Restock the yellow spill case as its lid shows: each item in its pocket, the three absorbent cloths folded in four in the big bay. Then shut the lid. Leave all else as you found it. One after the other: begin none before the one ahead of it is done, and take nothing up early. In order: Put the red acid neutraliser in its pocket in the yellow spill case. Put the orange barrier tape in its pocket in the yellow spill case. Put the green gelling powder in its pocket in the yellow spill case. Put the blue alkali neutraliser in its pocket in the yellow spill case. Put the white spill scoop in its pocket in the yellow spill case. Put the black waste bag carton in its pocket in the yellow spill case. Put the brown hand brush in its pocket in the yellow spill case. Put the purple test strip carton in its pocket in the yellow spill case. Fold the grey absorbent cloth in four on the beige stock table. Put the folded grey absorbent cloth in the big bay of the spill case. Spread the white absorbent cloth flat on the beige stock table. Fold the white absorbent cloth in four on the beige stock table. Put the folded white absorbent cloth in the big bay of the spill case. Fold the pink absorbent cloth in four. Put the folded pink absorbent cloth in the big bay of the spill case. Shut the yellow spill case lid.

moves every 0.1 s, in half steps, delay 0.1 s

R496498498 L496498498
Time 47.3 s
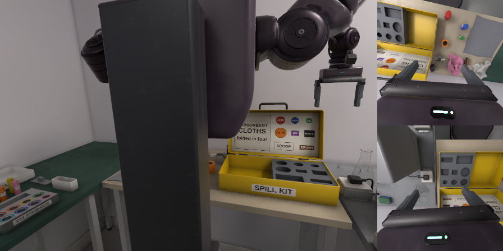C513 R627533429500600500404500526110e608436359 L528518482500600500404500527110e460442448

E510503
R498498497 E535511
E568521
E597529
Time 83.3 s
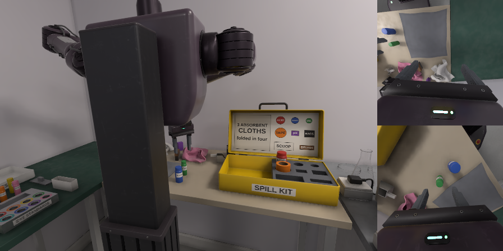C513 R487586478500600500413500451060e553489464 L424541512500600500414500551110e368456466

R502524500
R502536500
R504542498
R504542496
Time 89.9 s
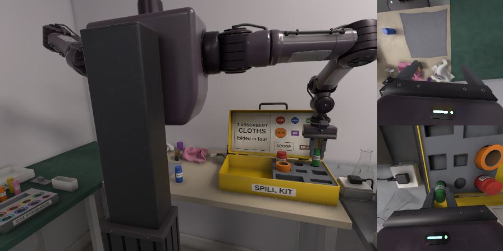C513 R626588448499600500406499535025e605487384 L424541512500600500414500551110e368456466

hold
R496496500
R494496500
hold
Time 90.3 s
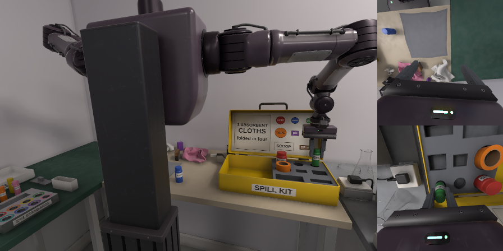C513 R626588448499600500406499535025e605487384 L424541512500600500414500551110e369456466

hold
hold
R498500498
R498502500
R498504500
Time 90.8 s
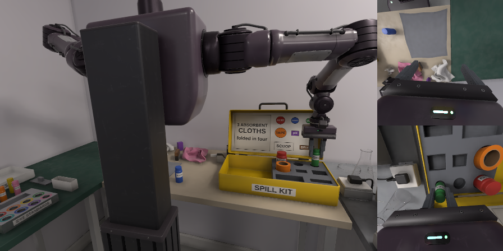C513 R626588448499600500406499535025e605487384 L424541512500600500414500551110e368456466

R498508498
R498510498
R498508500
R498508500
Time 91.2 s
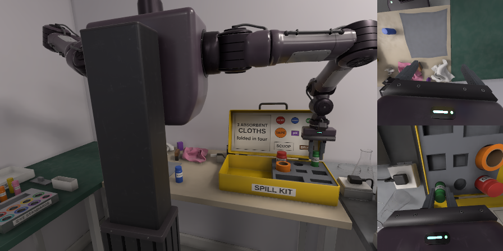C513 R626590448499600500406499534025e605487385 L424541512500600500414500551110e368456466

R498508498
R498508498
R498510498
R498508498
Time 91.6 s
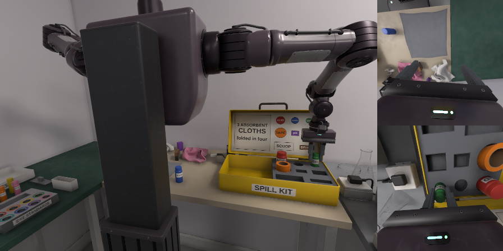C513 R626593448499600500406499534025e605488386 L424541512500600500414500551110e368456466

R498508498
R498506498
R498498498
hold
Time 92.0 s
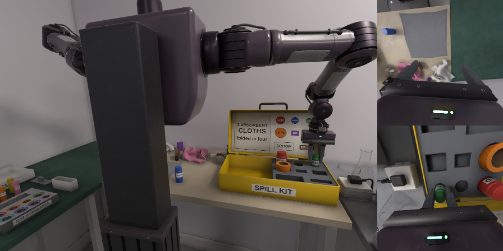C513 R626594448499600500406500534025e605488387 L424541512500600500414500551110e369456466

hold
hold
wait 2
R498498500500500498516
hold
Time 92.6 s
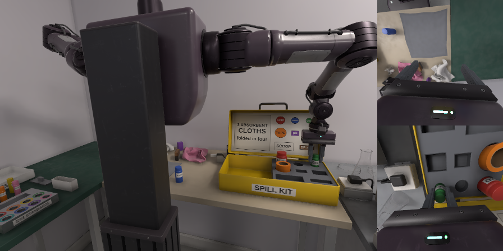C513 R626594448499600500406499534025e605488387 L424541512500600500414500551110e368456466

R498498500500500500500
hold
hold
hold
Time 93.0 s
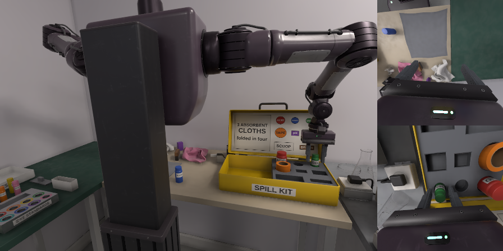C513 R626594449499600500406500534041e605488387 L424541512500600500414500551110e369456466

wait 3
R498498498
R498498496
hold
hold
R498472498500500500518
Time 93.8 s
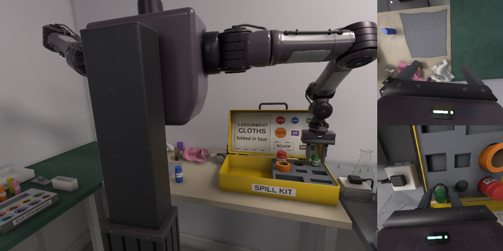C513 R626594448499600500406499535041e605488387 L424541512500600500414500551110e368456466

R494446498
R476434498500496500500
R452438495500494500500
R428460493500490498500
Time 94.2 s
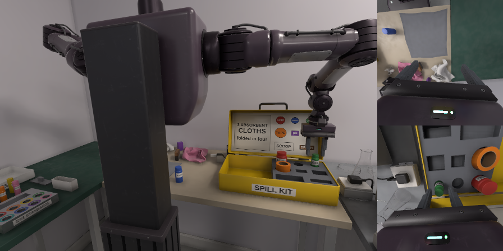C513 R624584448499600500406499533048e605487382 L424541512500600500414500551110e368456466

R410486493500488500500
R402498494500486500500
R402500494500486500500
R402500496500486500500
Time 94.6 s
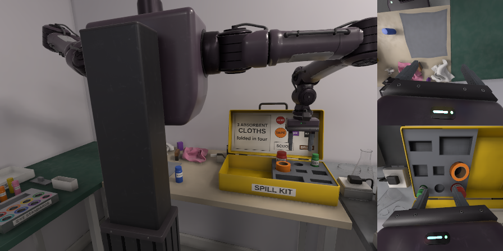C513 R605579447500600500403500525059e604488377 L424541512500600500414500551110e369456466

R402502500500484500500
R402502506500482500500
R404504509500480502500
R404506511500480502500e509490568
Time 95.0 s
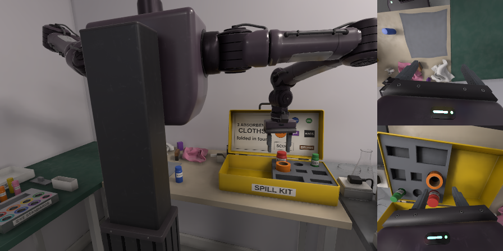C513 R584580447501600500401501513059e604487380 L424541512500600500414500551110e369456466

R404504513500480500500e505490582
R404504515500480500500e499492590
R404504511500480502500e493492594
R404504511500480502500e488498600
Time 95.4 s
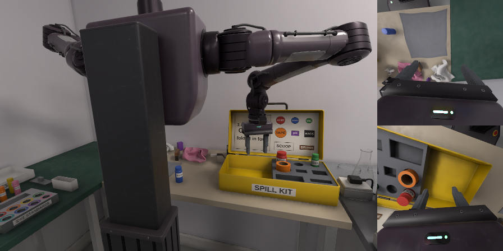C513 R562581450501600500400501497059e605486397 L424541512500600500414500551110e369456466

R404504513500480500500e476504606
R404504513500480500500e466504611
R404504513500480502500e458502609
R404506511500480502500
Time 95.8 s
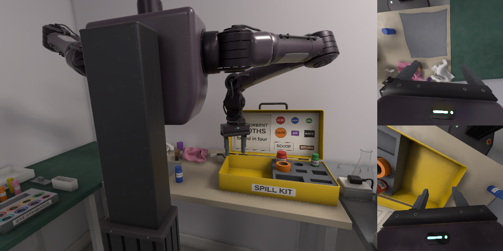C513 R541582453501600500402501482059e600486421 L424541512500600500414500551110e369455466

R406504511500480500500
R406502513502480500500
R406504513502480502500
R406506511500480502500e415494579
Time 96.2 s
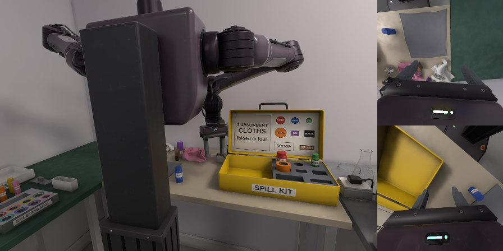C513 R520584457501600500406501467059e586488443 L424541512500600500414500551110e368456466

R406506511500480500500e403480578
R406504513500480500500e405494561
R408504513500480500500e411508547
R418510509500482500500e421516535
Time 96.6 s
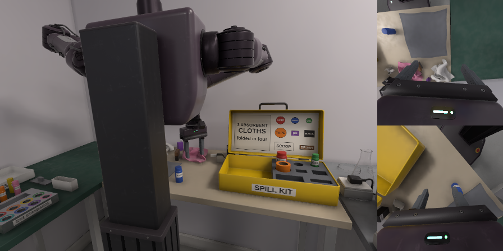C513 R498585460501600500412501452059e565487459 L424541512500600500414500551110e368456466

R432516507500486502500e434518523
R456526503502492502500e456522513
R480534500e474520506
R494522498
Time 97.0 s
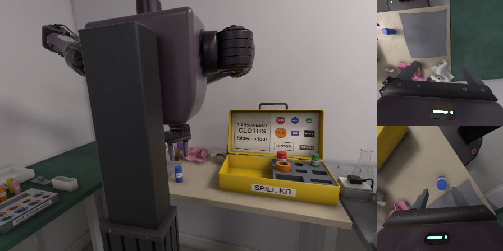C513 R483589462501600500418501443059e550491465 L424541512500600500414500551110e369455466

hold
hold
hold
R502500498
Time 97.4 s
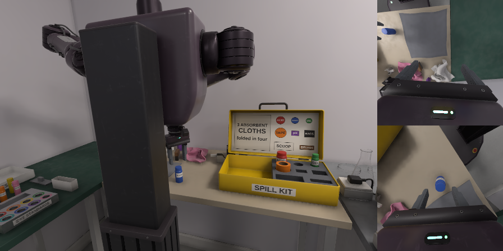C513 R482592462500600501418501443059e548492465 L424541512500600500414500551110e369456466

R502506498
R502514498
R502524498498500500500
R500534498
